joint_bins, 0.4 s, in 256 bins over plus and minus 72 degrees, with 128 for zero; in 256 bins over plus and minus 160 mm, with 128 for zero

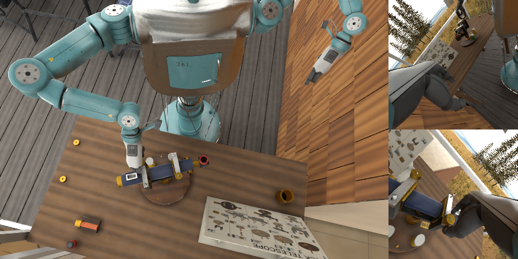R joints 104 54 -119 130 43 -72 99, 435 -228 232, 0 -1 -100, 98 -17 0, 23, tips 15 21 124, 15 73 125, 6 43 74. L joints 66 140 -85 129 138 -50 -73, 172 460 305, 0 0 -100, -77 64 0, 33, tips 15 -14 124, 15 -80 125, 6 -44 74. Torso joints 402. Base. Camera 645 -71 1122, -34 6 -94, 10 99 2

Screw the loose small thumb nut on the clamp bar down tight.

146 139 110 117 158 184 41 60 128 128 128 128 128 128 128 128 128 128 128 128 126 129 126 127 89 128 128 128 128 128 128 128 128 128 125 128 128 128
